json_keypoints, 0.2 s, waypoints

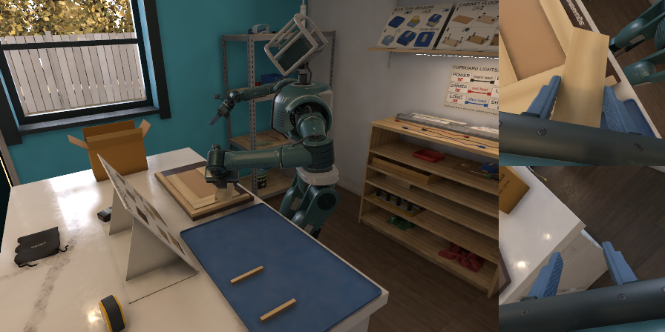R 468 -432 129, 72 19 -67, 0 -96 -27, 54. L 364 330 112, -7 -70 -71, -99 10 0, 56. Base. Camera 306 1356 626, -2 -92 -40, -100 4 -3
{"right": {"points": [382.1, -454.9, 209.9, 467.8, -396.1, 139.3, 468.0, -467.7, 119.1]}, "left": {"points": [373.0, 413.6, 197.3, 326.7, 333.4, 112.0, 402.3, 325.8, 111.9]}, "base": [0.0, 0.0, 0.000]}

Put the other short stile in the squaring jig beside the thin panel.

{"right": {"points": [382.1, -454.1, 210.3, 467.8, -395.5, 139.6, 468.0, -467.1, 119.5]}, "left": {"points": [372.7, 414.5, 197.2, 331.5, 333.7, 111.9, 397.3, 327.2, 112.0]}, "base": [-0.3, -3.2, -0.007]}
